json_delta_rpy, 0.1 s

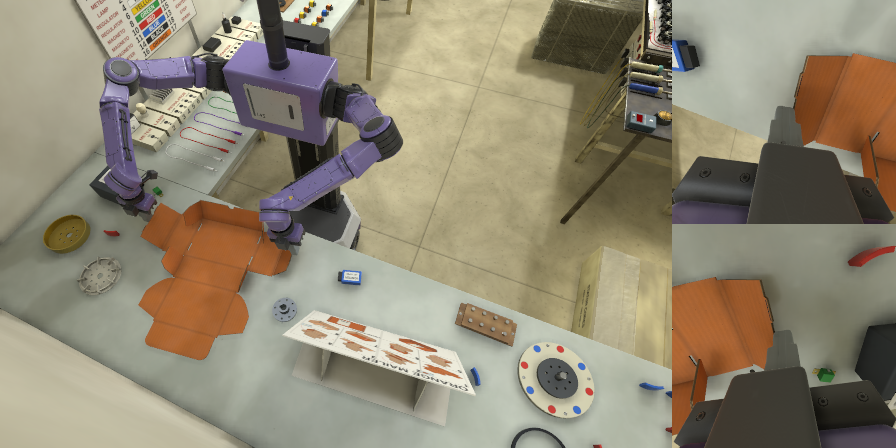R 564 -293 73, 1 -14 -99, 9 -99 14, 0. L 514 219 72, -2 14 -99, 10 -98 -14, 0. Base. Camera 967 559 1105, -48 -21 -85, -35 94 -3

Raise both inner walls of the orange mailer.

{"right": {"position": {"x": 1.1, "y": -11.1, "z": -14.6}, "rotation": {"roll": 3.3, "pitch": 0.2, "yaw": -0.1}}, "left": {"position": {"x": -1.1, "y": 11.2, "z": -14.2}, "rotation": {"roll": -3.2, "pitch": -0.4, "yaw": 0.0}}}
